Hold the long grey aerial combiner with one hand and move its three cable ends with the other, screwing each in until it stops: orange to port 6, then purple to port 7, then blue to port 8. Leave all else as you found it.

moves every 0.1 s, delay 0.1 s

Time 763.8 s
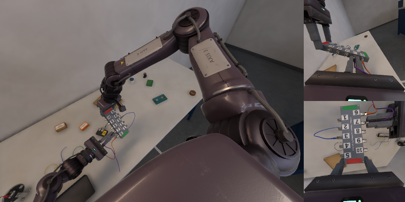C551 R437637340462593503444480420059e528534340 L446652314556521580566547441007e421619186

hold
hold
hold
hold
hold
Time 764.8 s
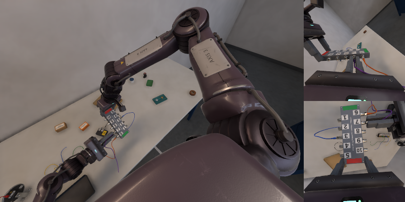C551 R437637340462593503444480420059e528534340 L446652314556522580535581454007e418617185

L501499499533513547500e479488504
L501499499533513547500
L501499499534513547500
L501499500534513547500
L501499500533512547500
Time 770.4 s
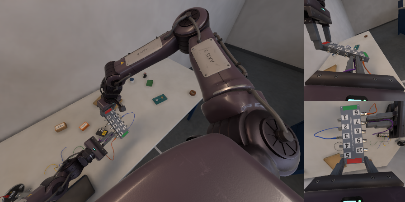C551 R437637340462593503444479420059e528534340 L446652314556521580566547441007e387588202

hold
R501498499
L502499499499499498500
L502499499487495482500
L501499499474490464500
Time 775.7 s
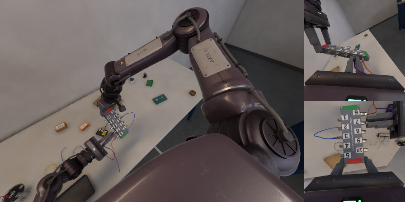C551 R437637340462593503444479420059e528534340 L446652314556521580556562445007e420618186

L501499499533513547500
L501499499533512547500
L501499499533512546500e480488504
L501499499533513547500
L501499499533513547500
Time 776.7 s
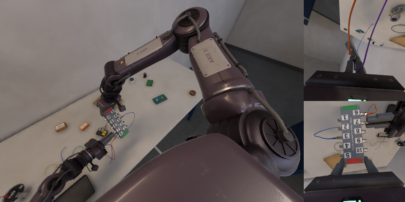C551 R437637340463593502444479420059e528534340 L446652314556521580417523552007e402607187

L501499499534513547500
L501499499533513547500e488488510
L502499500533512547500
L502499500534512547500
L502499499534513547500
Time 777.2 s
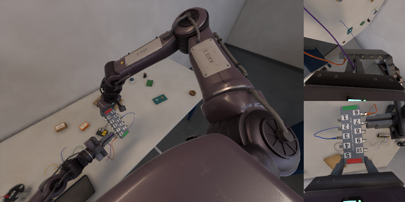C551 R437638340463593502444480420059e528534340 L446653314556521580458424550007e396601191

L501499499533513547500
L502499499533513547500
L502499499534513547500
L502499499534513547500
L501499499534512547500e492490512
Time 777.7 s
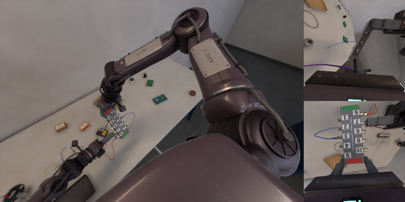C551 R437638340463593502444480420059e528534340 L446652314556521580546412491007e392596194

L501500499533512547500
L501500499533513547500
L502500499533513547500
L502500499533513547500
L501499499533513547500
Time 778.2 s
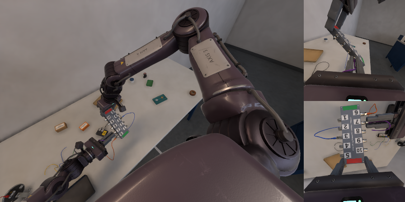C551 R437638340463593502444480420059e528534340 L446652314556521580582500443007e388591199

L501499499524509535500
L501500499511504516500
hold
hold
hold
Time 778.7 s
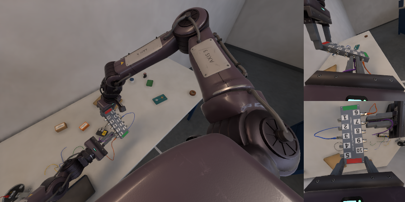C551 R437638340462593503444480420059e528534340 L446652314556521580566547442007e387589202

hold
hold
L501499499500500500510
L501499499500500500507
hold
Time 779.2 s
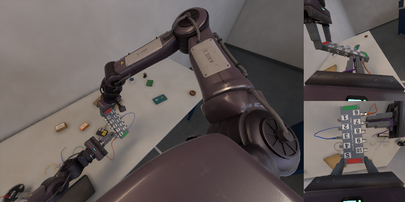C551 R437638340462593503444480420059e528534340 L446652314556521580566547442007e387589202

hold
hold
hold
L501499499500500499500
L501499499490497486500
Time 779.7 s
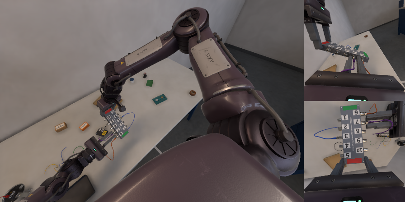C551 R437637340462593502444479420059e528534340 L446652314556521580566547441014e387589202

L501499499477491467500
L501499499469488456500
L501499499467488453500
L501499499467488453500e504507495
L501500499467487454500
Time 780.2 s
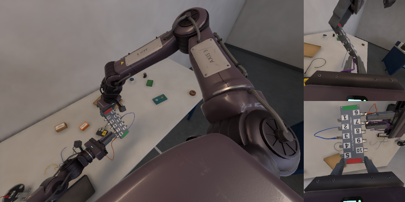C551 R437637340462593502444479420059e528534340 L446652314556521580581465452014e389592198

L501499500466487453500
L501500499466488453500
L501499499467488453500
L501499499467487453500
L501499499467487453500
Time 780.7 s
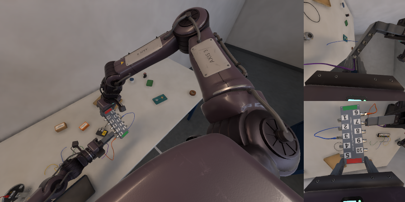C551 R437637340462593502444479420059e528534340 L446652314556521580519403512014e392597194

L501499499467488453500
L501499500467488453500
L501499500467488454500e507508498
L501500499466487453500
L501499499466487453500
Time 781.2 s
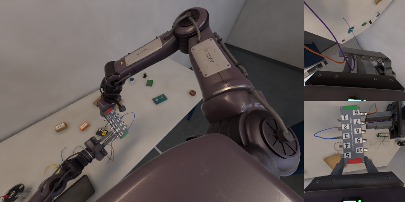C551 R437637340462593503444479420059e528534340 L446652314556521580436450558014e397602190

L501499499467488453500
L501499499467488453500
L501500499467488454500
L501499500467488454500
L500499500467487453500e512510499
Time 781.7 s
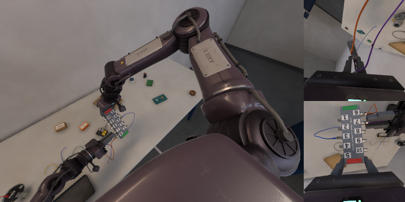C551 R437637340462593503444479420059e528534340 L446652314556521580425554538014e403608187

L501499499467487453500
L501499499467488453500
L501499499467488453500
L501499499467488453500
L501500499466487453500
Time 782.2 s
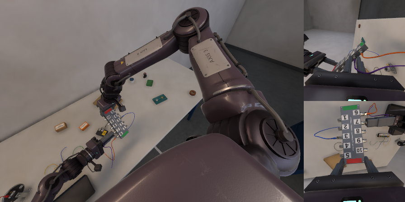C551 R437637340462593502444479420059e528534340 L446652314556521580499597475014e411614186

L501500499466487453500e516510503
L501499499467488454500
L501499500478491467500
L501500499491496486500
hold
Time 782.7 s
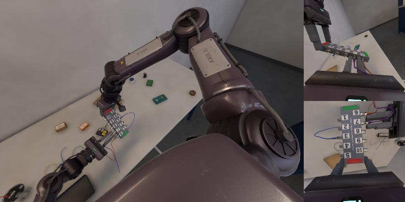C551 R437637340462593502444479420059e528534340 L446652314556521580566547442014e421619186

hold
hold
L501499500500500500500
hold
L501499499
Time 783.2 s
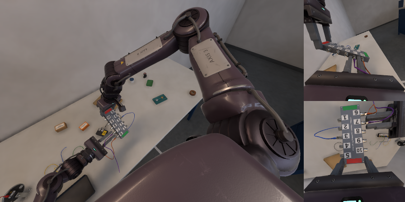C551 R437637340462593502444479420059e528534340 L446652314556521580566547441014e421619186

hold
hold
hold
L501499499
hold
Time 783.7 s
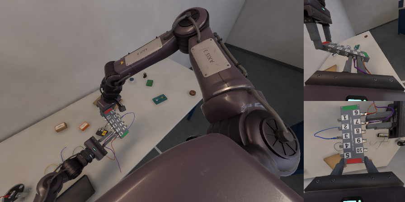C551 R437637340462593502444479420059e528534340 L446652314556521580566547441014e421619186

L501499499500500500486
hold
hold
hold
hold
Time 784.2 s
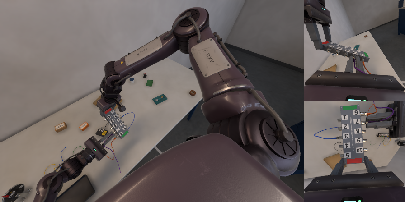C551 R437637340462593502444479420059e528534340 L446652314556521580566547441007e421619186

hold
L501499499507502509500
L501499499520507528500
L501499499529511542500
L500499499532513546500e478488503
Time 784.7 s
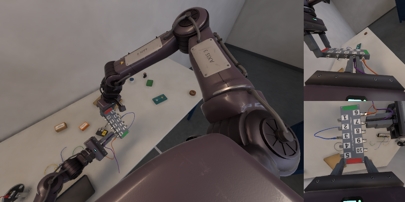C551 R437637340462593502444479420059e528534340 L446652314556521580545574449007e419618186

L500499499533513547500
L501499499534513547500
L501499499534512547500
L501499499533512547500
L501499499533512547500
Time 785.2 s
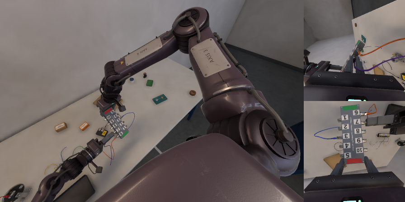C551 R437637340462593502444479420059e528534340 L446652314556521580457590506007e409612186

L501499499533513548500e483487507
L501499499533513547500
L501499499533512547500
L501499499534512547500
L501499499534513547500
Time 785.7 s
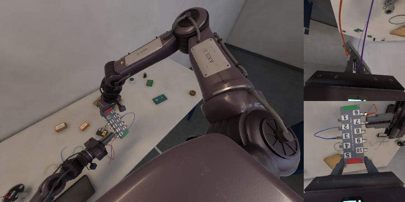C551 R437637340463593502444479420059e528534340 L446652314556522580417505556007e401606188

L501499499533513547500
L501499499533512547500
L502499499534512547500e489489510
L501499499533513547500
L501499499533513547500
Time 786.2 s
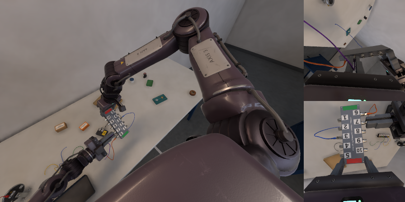C551 R437637340463593502444479420059e528534340 L446652314556521580472414543007e395600191

L502499499533513547500
L502499499534513547500
L501499499534513547500
L501500499534513547500
L501500499533512547500
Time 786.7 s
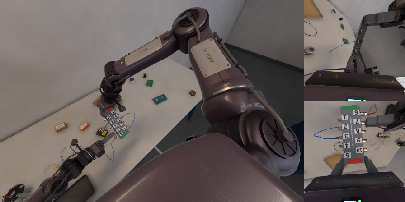C551 R437637340463593502444479420059e528534340 L446652314556521580558421481007e391595196

L501500499533512547500
L501499499533513547500
L501499499533513547500e494490514
L502499499533513547500
L501500499527510538500
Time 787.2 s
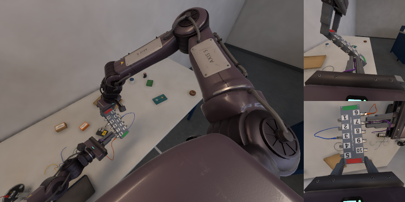C551 R437638340462593502444479420059e528534340 L446652314556521580579517441007e388590200

L501500499514505519500
L501499499504502505500
hold
hold
hold
